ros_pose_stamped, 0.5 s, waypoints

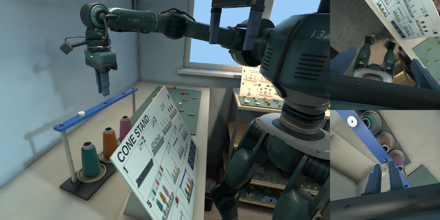R 627 -228 1094, 0 -2 -100, 32 -95 2, 16. L 352 -9 1257, 0 0 -100, 0 -100 0, 110. Base. Camera 689 363 1295, -38 -82 -42, -91 41 3
right_pose: {position: {x: 0.6269, y: -0.2283, z: 1.0943}, orientation: {x: 0.986, y: 0.164, z: -0.001, w: 0.009}}
right_gripper: {position: 0.0160}
left_pose: {position: {x: 0.3519, y: -0.0088, z: 1.2572}, orientation: {x: 1.000, y: 0.000, z: 0.000, w: 0.000}}
left_gripper: {position: 0.1100}
base: {forward: 0.0000, left: 0.0000, turn_left: 0.000}

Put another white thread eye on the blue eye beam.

right_pose: {position: {x: 0.6272, y: -0.2300, z: 1.0908}, orientation: {x: 0.986, y: 0.164, z: -0.001, w: 0.009}}
right_gripper: {position: 0.0089}
left_pose: {position: {x: 0.3520, y: -0.0088, z: 1.2572}, orientation: {x: 1.000, y: 0.000, z: -0.001, w: 0.000}}
base: {forward: 0.0001, left: 0.0001, turn_left: 0.000}
